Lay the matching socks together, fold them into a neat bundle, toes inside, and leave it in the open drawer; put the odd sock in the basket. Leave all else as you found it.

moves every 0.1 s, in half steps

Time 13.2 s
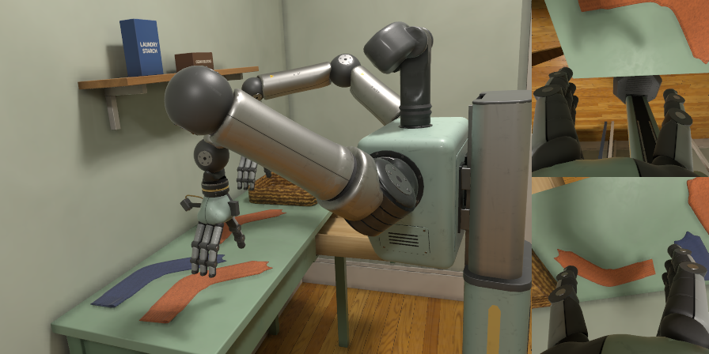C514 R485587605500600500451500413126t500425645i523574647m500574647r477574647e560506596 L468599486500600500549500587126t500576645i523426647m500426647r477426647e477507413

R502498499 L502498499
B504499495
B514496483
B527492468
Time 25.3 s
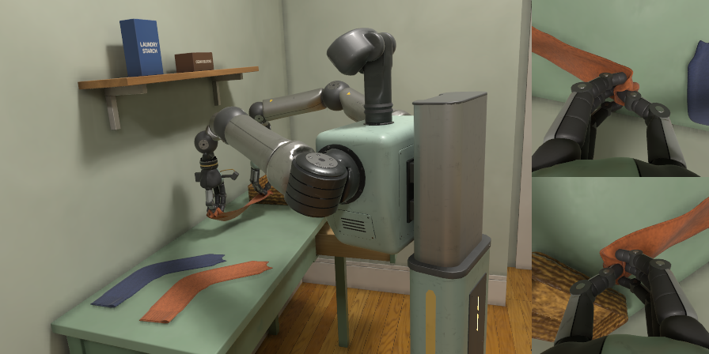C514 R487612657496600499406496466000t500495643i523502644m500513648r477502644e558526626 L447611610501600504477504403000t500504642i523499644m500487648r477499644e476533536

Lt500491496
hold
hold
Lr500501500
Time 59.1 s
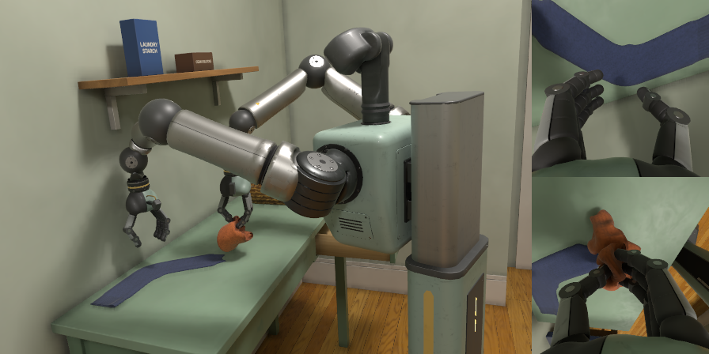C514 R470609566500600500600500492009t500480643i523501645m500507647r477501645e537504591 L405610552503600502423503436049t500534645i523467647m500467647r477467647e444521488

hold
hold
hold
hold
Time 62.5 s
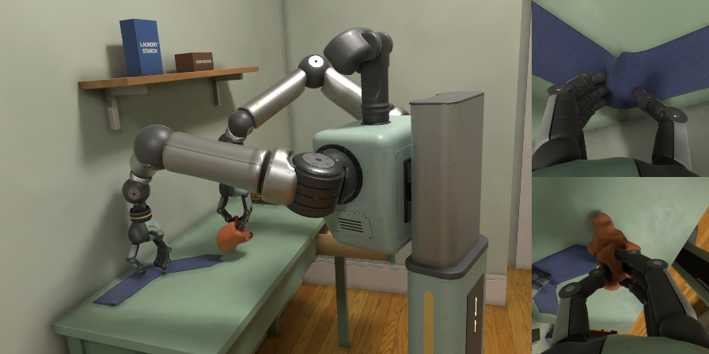C514 R470609566500600500600500492009t500480643i523501645m500507647r477501645e537504591 L404632551502600502425503434033t500524643i523473646m500473646r477473646e439535488

Lt500489498i500508499m500507499r500507499
Lt500492498i500507499m500507499r500507499
Lt500496500m500505500r500505500
Lt500497500i500504500m500504500r500504500
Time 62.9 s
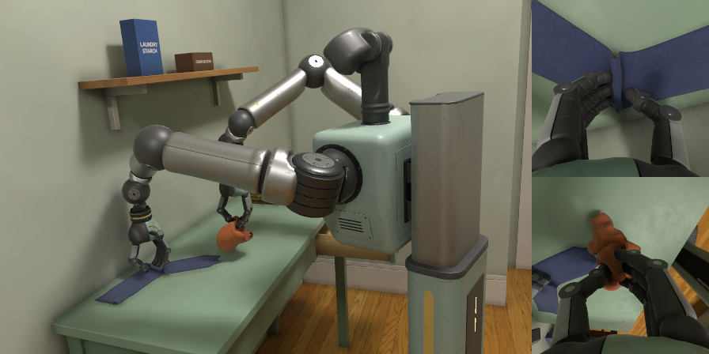C514 R470609566500600500600500492009t500480643i523501645m500507647r477501645e537504591 L404632551503600502424503435018t500516641i523480645m500480645r477480645e439535488

Lt500499501
Lt500498500i500503500m500503500r500503500
Lt500495499i500505500m500504500r500505500
Lt500494498i500505499m500504499
Lt500493498i500505499m500505499r500505499
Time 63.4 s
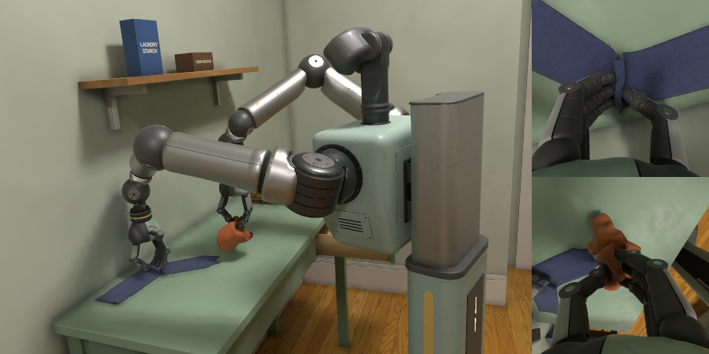C514 R470609566500600500600500492009t500480643i523501645m500507647r477501645e537504591 L404632551503600502424504435008t500511641i523486645m500485644r477485645e439535488

Lt500494498i500505499m500505499r500505499
Lt500495499
Li500503500m500503500r500503500
Lt500497500i500503500m500503500r500503500
L504496500t500496500m500504500
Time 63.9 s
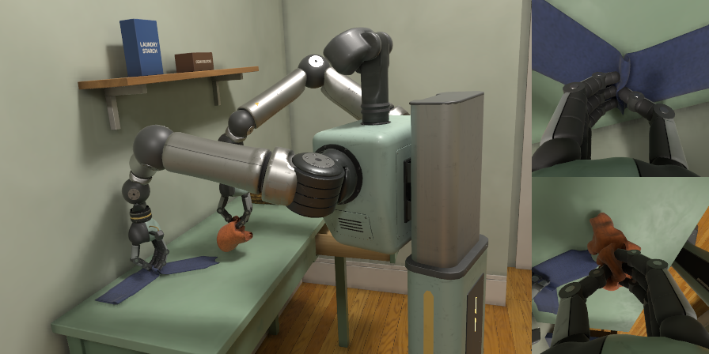C514 R470609566500600500600500492009t500480643i523501645m500507647r477501645e537504591 L404632551503600502424503435001t500507640i523491644m500488645r477490644e439535488

Lt500496499i500503499m500505499r500503499
L502494499t500495499m500506499r500503500
L502494499t500495498i500503500
L502494499t500494498m500507498r500502500
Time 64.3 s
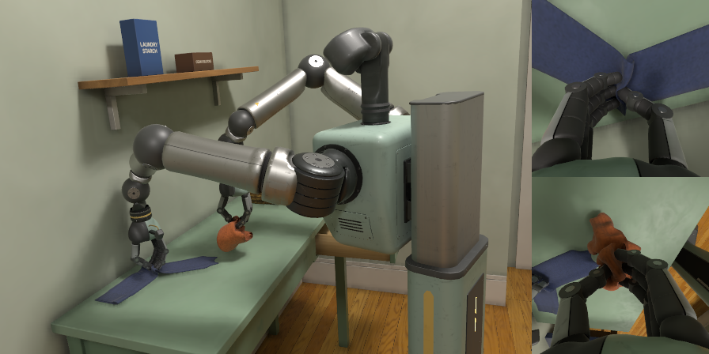C514 R470609566500600500600500492009t500480643i523501645m500507647r477501645e537504591 L404631551503600502424503435000t500506641i523493644m500488646r477493644e439535488

Li500503500r500503500
Lt500494498m500508498
Lt500493497r500502499
Li500502499m500509497r500502499
L504496500t500493497i500502500r500502499
L504490500
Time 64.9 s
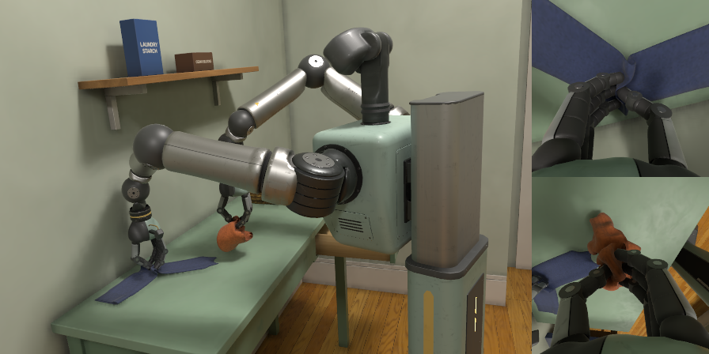C514 R470609566500600500600500492009t500480643i523501645m500507647r477501645e537504591 L404631551503600502424503435000t500505642i523496644m500488647r477496644e439534488

L502480499t500493497m500510497
L502458499
L504438498t500492497r500501500
L504426500i500501499
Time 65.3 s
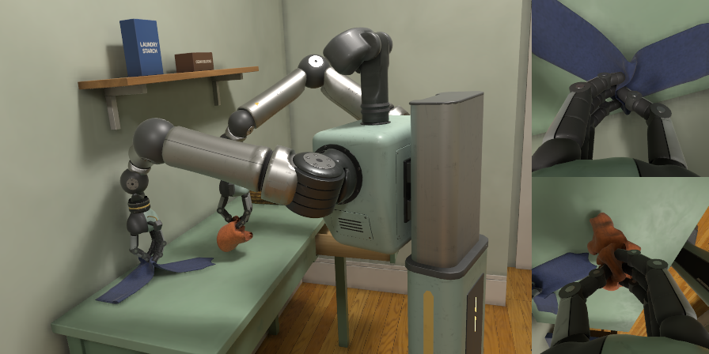C514 R470609566500600500600500492009t500480643i523501645m500507647r477501645e537504591 L404623551503600502424503435000t500505642i523497644m500488647r477497644e440530487

L504428500m500511496r500502500
L503454501t500492496i500502500
L503482501m500512496
hold
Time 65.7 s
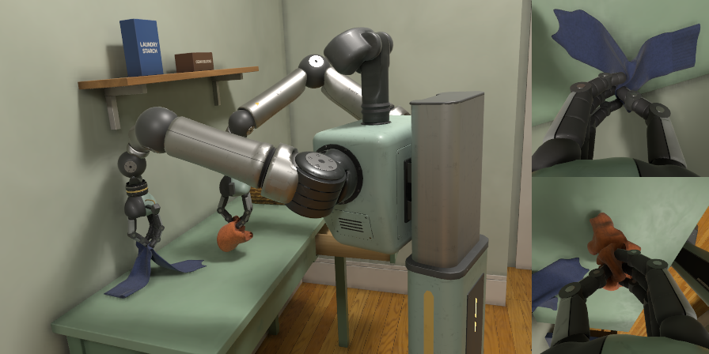C514 R470609566500600500600500492009t500480643i523501645m500507647r477501645e537504591 L405613551503600502424503435000t500504642i523498644m500488647r477498644e442525487

Lt500491496r500501500
hold
L504498498m500513496r500501500
Li500501500
L503500497r500502499
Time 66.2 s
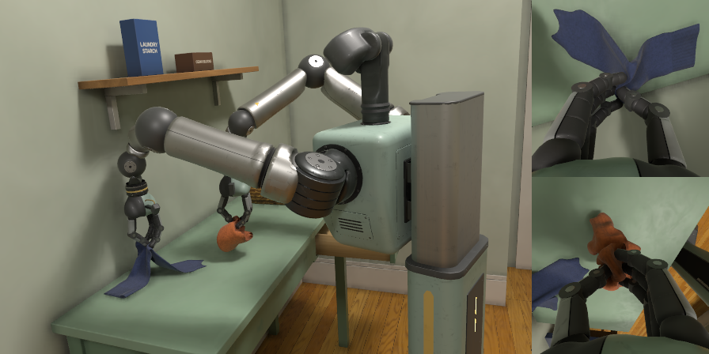C514 R470609566500600500600500492009t500480643i523501645m500507647r477501645e537504591 L404613551503600502424503435000t500504643i523499644m500488648r477499644e442525487

Lt500491495i500502499
hold
Lr500501500
hold
L507486491503498507500
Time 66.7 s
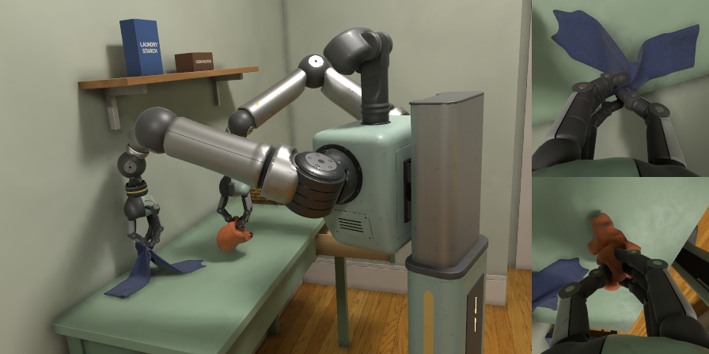C514 R470609566500600500600500492009t500480643i523501645m500507647r477501645e537504591 L405613550502600502425503434000t500504643i523500643m500488648r477500644e442525487

L511462469509492518500
L517440452515488526500
L521432446518488529500e505468386
L521430450518488527500m500514495
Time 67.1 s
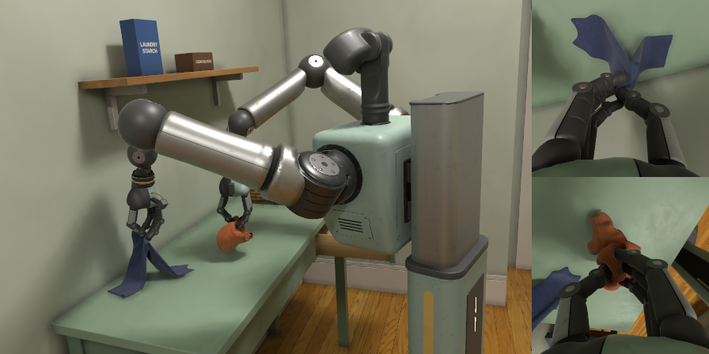C514 R470609565500600500600500492009t500480643i523501645m500507647r477501645e537504591 L407600540482597513430497428000t500504643i523501643m500488648r477500644e441519464

L520430453514488524500
L518426454513488523500
L516420455513488523500
L516414455513488521500e534470434
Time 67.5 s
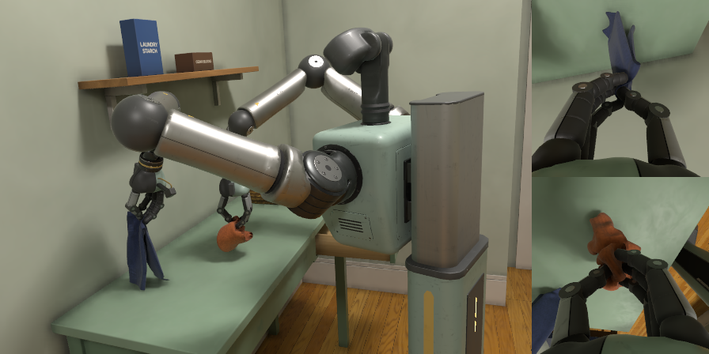C514 R470609566500600500600500492009t500480643i523501645m500507647r477501645e537504591 L410584530463591521438494422000t500504643i523501643m500488648r477500644e445517445

L518410454512488519500e539466441
L519406456511490517500e534480445
L517404456510490515500e530488451
L512420465509492511500
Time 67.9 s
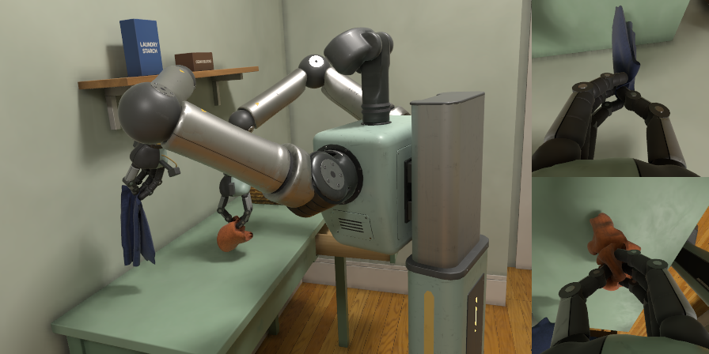C514 R470609566500600500600500492009t500480643i523501645m500507647r477501645e537504591 L413563521451583526445494416000t500504643i523501643m500488648r477500644e454511431

L507458484503496507500
hold
hold
hold
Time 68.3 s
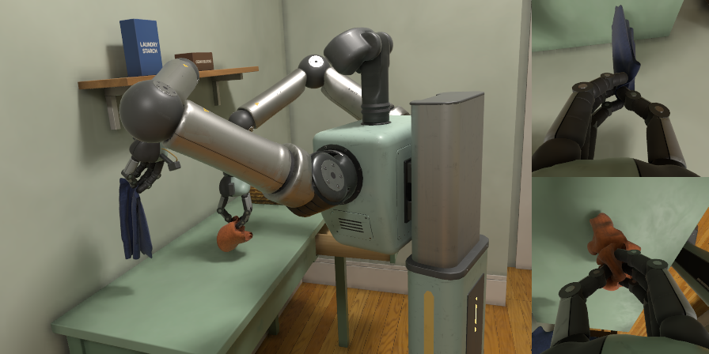C514 R470609566500600500600500492009t500480643i523501645m500507647r477501645e537504591 L413561520449582526446493416000t500504643i523501643m500488648r477500644e455511430

hold
hold
L504498498
hold
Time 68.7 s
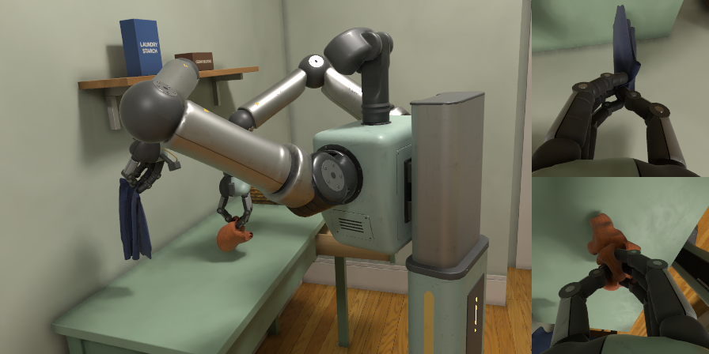C514 R470609566500600500600500492009t500480643i523501645m500507647r477501645e537504591 L413561519449582526446493416000t500504643i523501643m500488648r477500644e455511429

hold
B501498498
B505489490
B511477478
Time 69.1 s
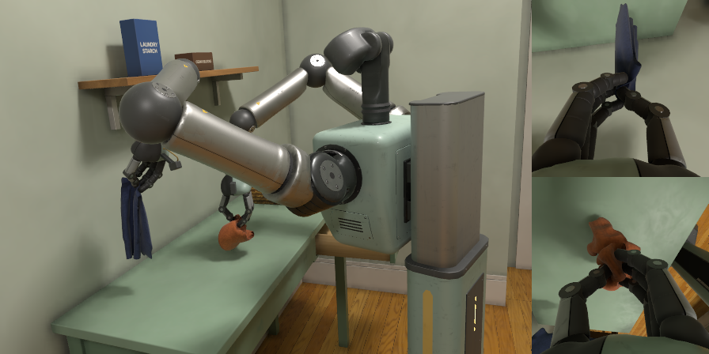C514 R472609570501600501600500490009t500480643i523501645m500507647r477501645e538504594 L414561524450582528445494417000t500504643i523501643m500488648r477500644e455511433

Ri500496498 B516464466
B519455457
B522447451
B523444448
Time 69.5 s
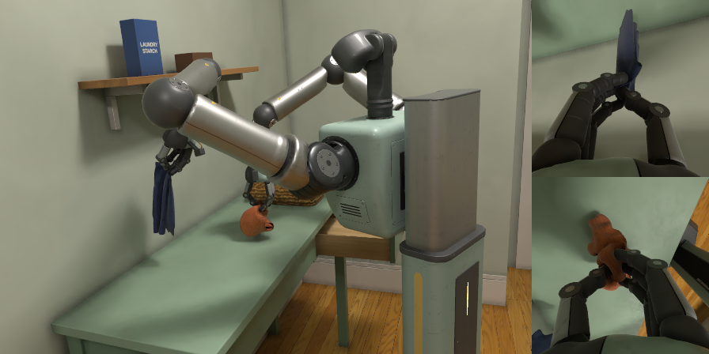C514 R490609606500600500597500477009t500481643i523500645m500507647r477501645e557504617 L427561569454582533434493425000t500504643i523501643m500488648r477500644e454510468

B523446449
B521450452
B518457459
B515466467
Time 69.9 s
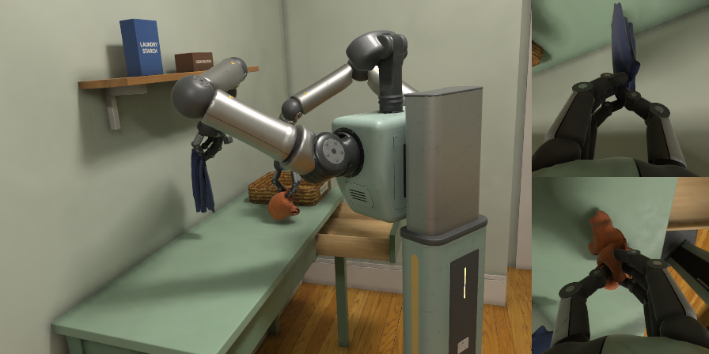C514 R513609637500600500593500464009t500481643i523500645m500507647r477501645e582504640 L445561609458582539424493435000t500504642i523501643m500488648r477500644e458511507

B510478478
L500498494502500499500 B504491490
hold
hold
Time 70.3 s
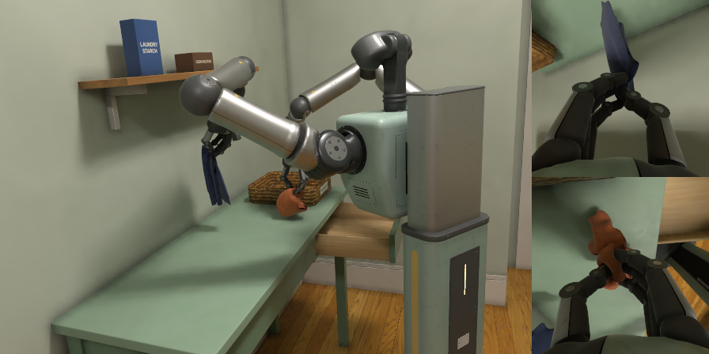C514 R518609642500600500592500461009t500481643i523500645m500508647r477501644e589504646 L449561616460582541423494437000t500504642i523501643m500488648r477500644e460511518

hold
hold
hold
hold
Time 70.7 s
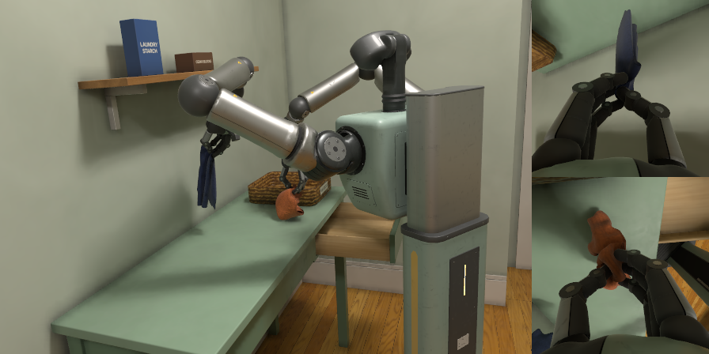C514 R518609643500600500592500461009t500481643i523500645m500508647r477501644e589504645 L449561617460582541423493437000t500504642i523501643m500488648r477500644e460511518

hold
hold
hold
hold
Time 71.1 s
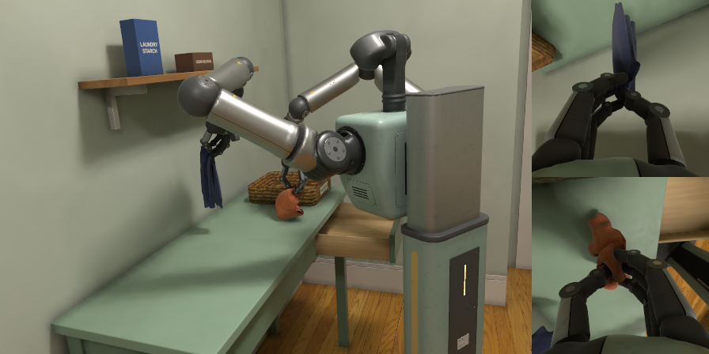C514 R518609642500600500592500461009t500481643i523500645m500508647r477501644e589504646 L449561616460582541423494437000t500504642i523501643m500488648r477500644e460511518

hold
hold
hold
hold
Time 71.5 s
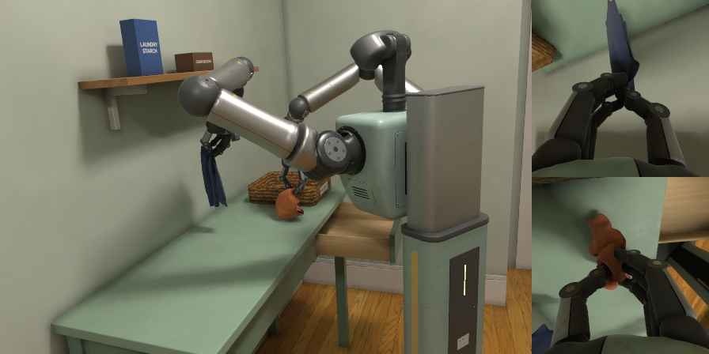C514 R518609643500600500592500461009t500481643i523500645m500508647r477501644e589504646 L449561616460582541423494437000t500504642i523501643m500488648r477500644e460511518

hold
hold
hold
hold
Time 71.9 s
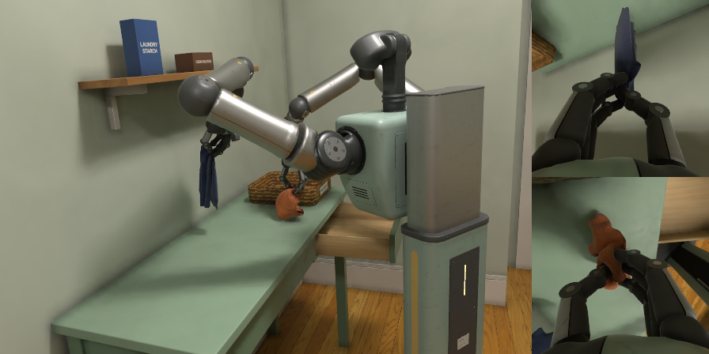C514 R518609643500600500592500461009t500481643i523500645m500508647r477501644e589504646 L449561616460582541423494437000t500504642i523501643m500488648r477500644e460511518

hold
hold
hold
hold
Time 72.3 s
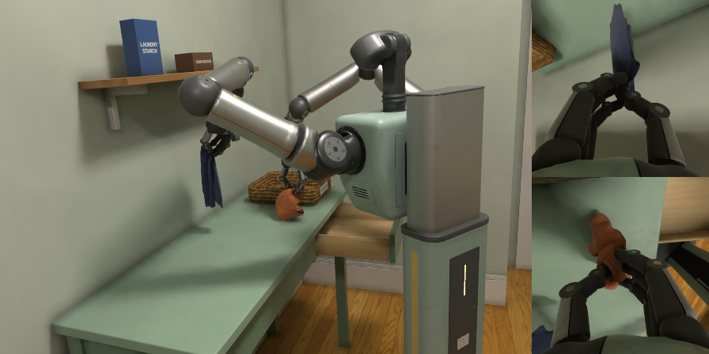C514 R518609643500600500592500461009t500481643i523500645m500508647r477501644e589504646 L449561616460582541423494437000t500504642i523501643m500488648r477500644e460511518

hold
hold
hold
hold
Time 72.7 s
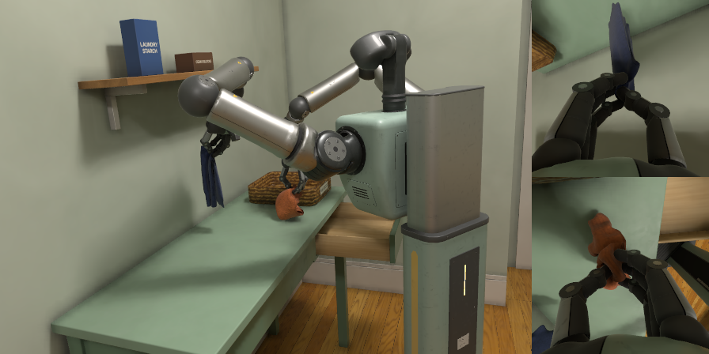C514 R518609643500600500592500461009t500481643i523500645m500508647r477501644e589504646 L449561616460582541423494437000t500504642i523501643m500488648r477500644e460511518

hold
hold
hold
hold
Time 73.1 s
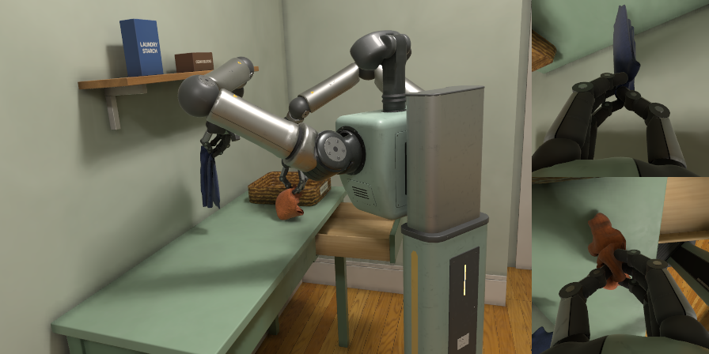C514 R518609643500600500592500461009t500481643i523500645m500508647r477501644e589504646 L449561616460582541423494437000t500504642i523501643m500488648r477500644e460511518

hold
hold
hold
hold
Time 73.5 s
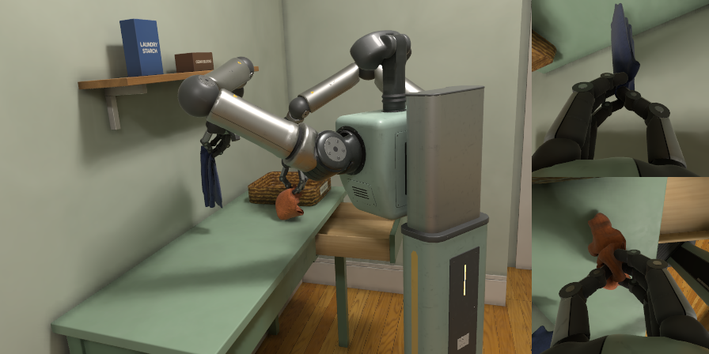C514 R518609643500600500592500461009t500481643i523500645m500508647r477501644e589504646 L449561616460582541423494437000t500504642i523501643m500488648r477500644e460511518

hold
hold
hold
hold
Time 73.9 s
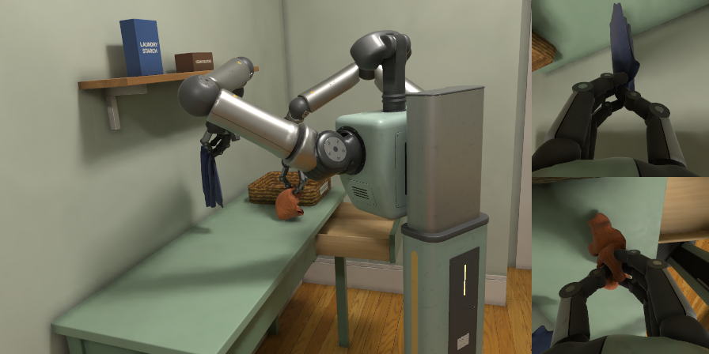C514 R518609643500600500592500461009t500481643i523500645m500508647r477501644e589504646 L449561616460582541423494437000t500504642i523501643m500488648r477500644e460511518

hold
hold
hold
hold
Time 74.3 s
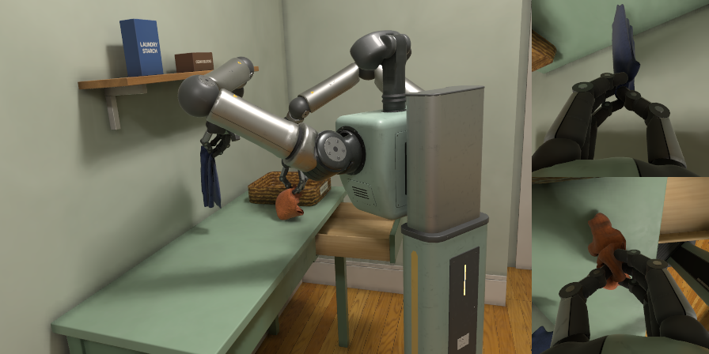C514 R518609643500600500592500461009t500481643i523500645m500508647r477501644e589504646 L449561616460582541423494437000t500504642i523501643m500488648r477500644e460511518

hold
hold
hold
hold
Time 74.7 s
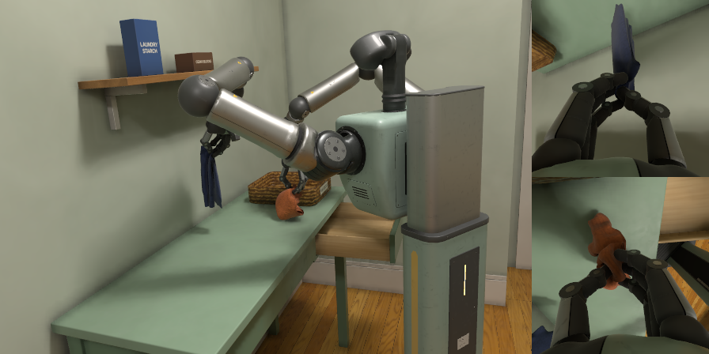C514 R518609643500600500592500461009t500481643i523500645m500508647r477501644e589504646 L449561616460582541423494437000t500504642i523501643m500488648r477500644e460511518

hold
R510500498498500501500
R544504497489500505500
R583508497480500508500
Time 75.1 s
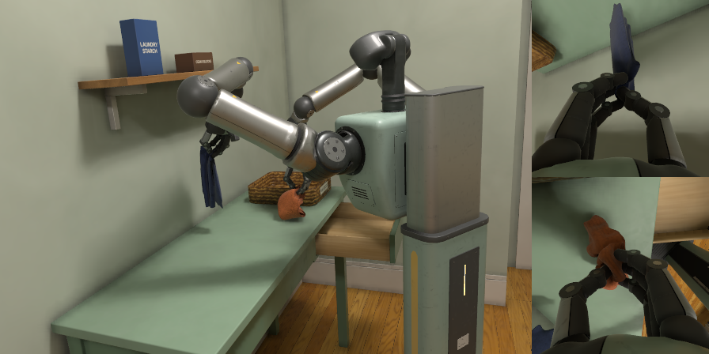C514 R524610642498600494592499461009t500481643i523500645m500508647r477501644e593504649 L449561616460582541423494437000t500504642i523501643m500488648r477500644e460511518

R600508496477500512500
R601508494477500512500
R598510492474500511500r500496499e618522551
R597510493474498511500
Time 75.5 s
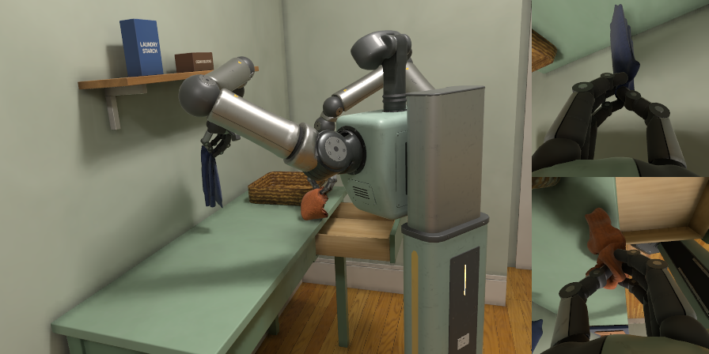C514 R545612641490597476592500461009t500481643i523500645m500507647r477500645e619508663 L449561616460582541423494437000t500504642i523501643m500488648r477500644e460511518

R599512494476498510500
R595514494476500510500e615550529
R587522495474500511500i500496499e610568527
R573530498476500510500e595578522
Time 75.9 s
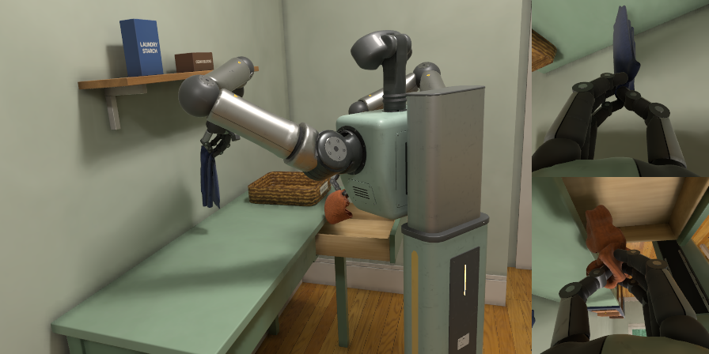C514 R564616640482589459592501462009t500481643i523500645m500507647r477500645e646518670 L449561616460582541423494437000t500504642i523501643m500488648r477500644e460511517

R559542502477500507500t500511496e577590520
R546550503477500507500i500496498r500496498e558590515
R532560504478500509500
R520570507478500509500e515572511
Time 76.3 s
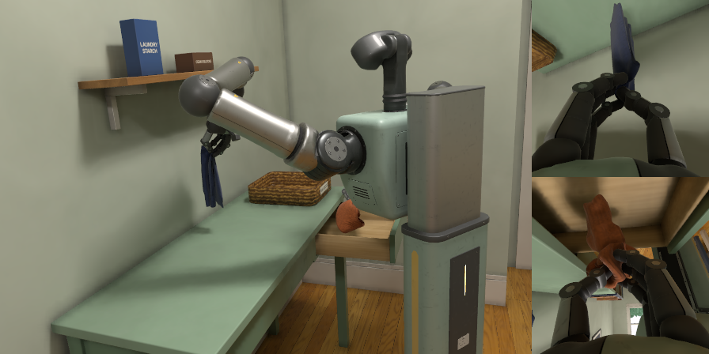C514 R573628640477579444592500462009t500481643i523499645m500507647r477500645e660537673 L449561616460582541423494437000t500504642i523501643m500488648r477500644e460511518

R512578508478500509500e505578513
R507574506480500508500e495562513
R503546503487500505500
R500514500
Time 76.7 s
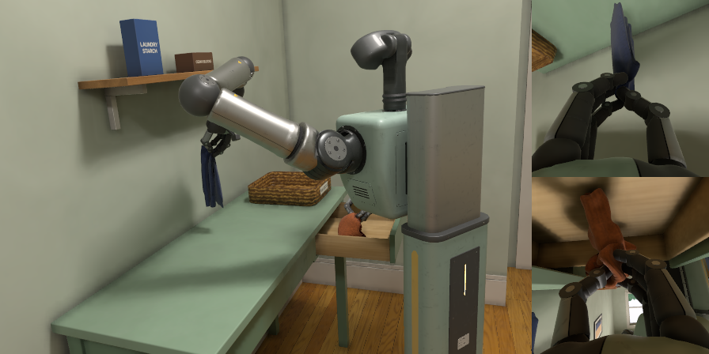C514 R574641642473570434593500462009t500481643i523499645m500507647r477499645e660549675 L449561617460582541423493437000t500504642i523501643m500488648r477500644e460511518

R502500499
hold
hold
hold
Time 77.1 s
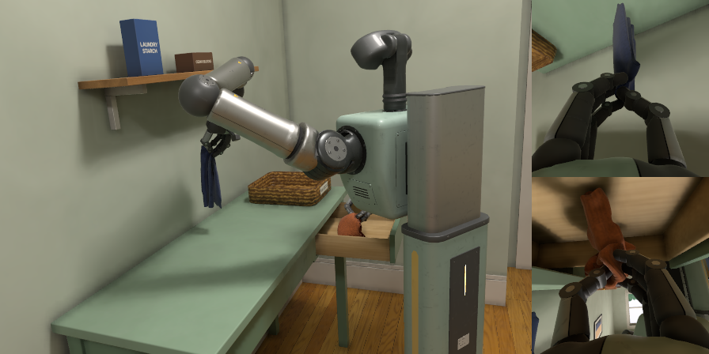C514 R574641642473571434593500462009t500481643i523499645m500507647r477499645e660549675 L449561616460582541423494437000t500504642i523501643m500488648r477500644e460511517

hold
hold
hold
hold
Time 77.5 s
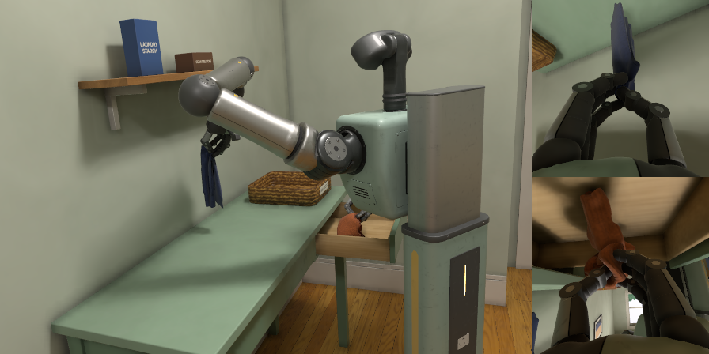C514 R574641642473571434593500462009t500481643i523499645m500507647r477499645e660549675 L449561616460582541423494437000t500504642i523501643m500488648r477500644e460511518

hold
hold
hold
hold
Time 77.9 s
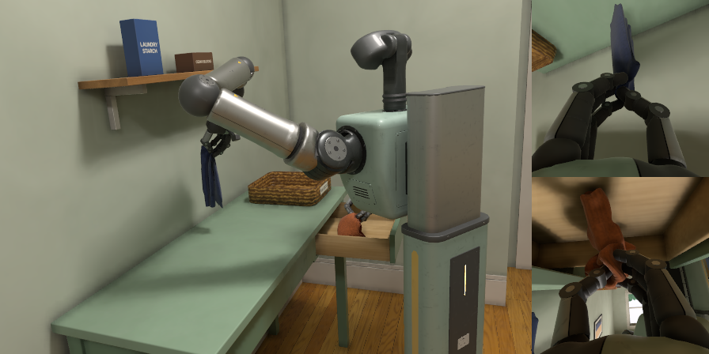C514 R574641642473571434593500462009t500481643i523499645m500507647r477499645e660549675 L449561616460582541423494437000t500504642i523501643m500488648r477500644e460511518

hold
hold
hold
hold
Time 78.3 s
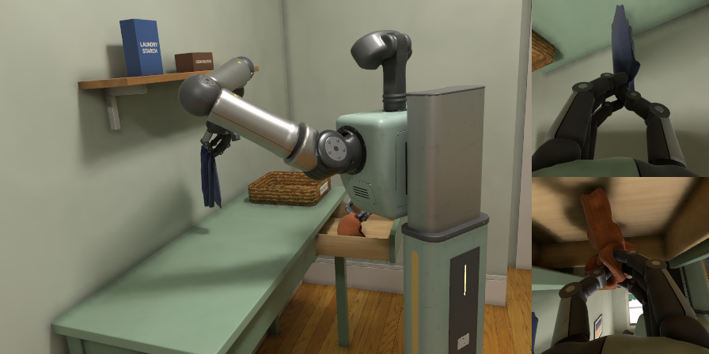C514 R574641642473571434593500462009t500481643i523499645m500507647r477499645e660549675 L449561616460582541423494437000t500504642i523501643m500488648r477500644e460511518

hold
hold
hold
hold
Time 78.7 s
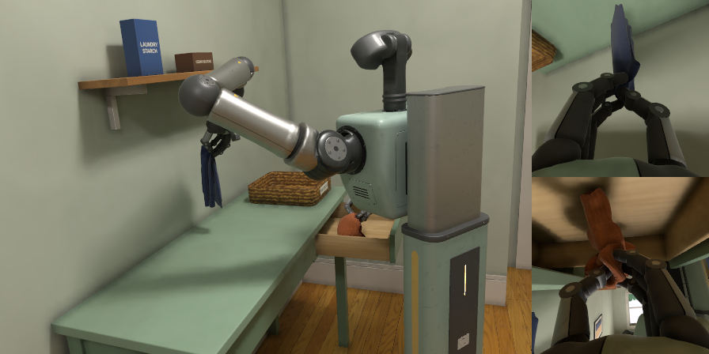C514 R574641642473571434593500462009t500481643i523499645m500507647r477499645e660549675 L449561616460582541423494437000t500504642i523501643m500488648r477500644e460511518

hold
hold
hold
hold
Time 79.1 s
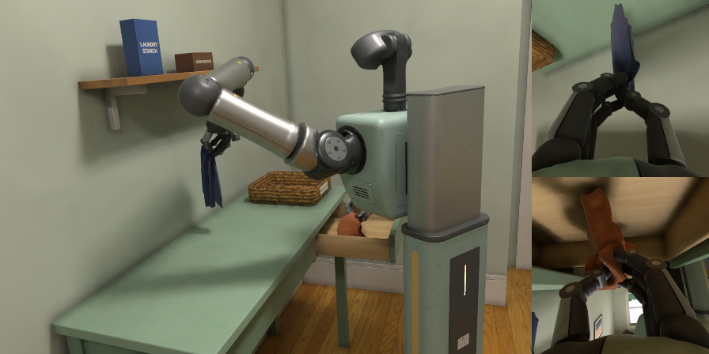C514 R574641642473571434593500462009t500481643i523499645m500507647r477499645e660549675 L449561616460582541423494437000t500504642i523501643m500488648r477500644e460511518

hold
R502496499503500501500
R507490508514500497500
R514482518526500489500
R515478522531500487500
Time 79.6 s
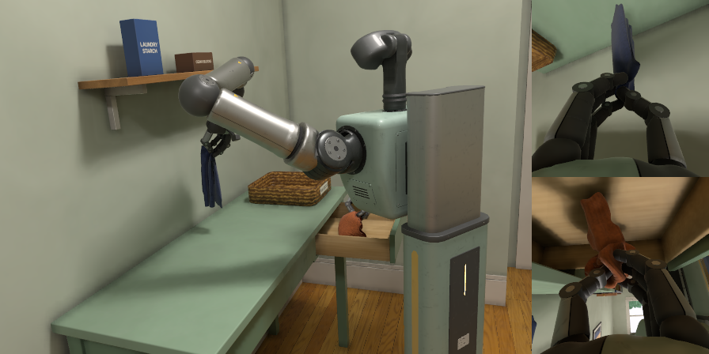C514 R576639644476578442592500462009t500481643i523499645m500507647r477499645e661546675 L449561617460582541423494437000t500504642i523501643m500488648r477500644e460511518

R515480522531500487500
R516480519531500485500
R517482521531500485500
R515486522531500487500
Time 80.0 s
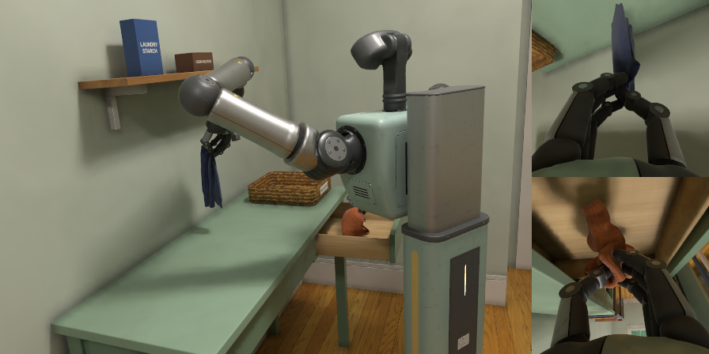C514 R579635650484591463592500462009t500481643i523499645m500507647r477499645e660538674 L449561616460582541423494437000t500504642i523501643m500488648r477500644e460511518

R514490524531500487500
R514496524531500485500
R512500525531500485500e458466502
R513500527533500486500
